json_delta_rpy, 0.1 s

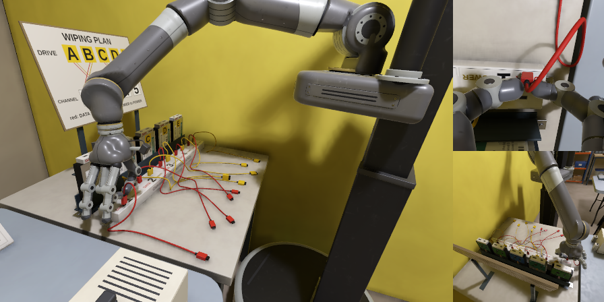R 471 484 74, -16 3 -99, -36 93 9, 7, tips 0 -18 159, 30 94 176, 0 13 161, -30 94 176. Base. Camera -54 755 454, 52 -76 -39, -80 -59 8

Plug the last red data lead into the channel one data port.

{"arm": {"position": {"x": 10.7, "y": 3.3, "z": 1.5}, "rotation": {"roll": -1.3, "pitch": -0.8, "yaw": -0.5}, "grip": 0.00}}
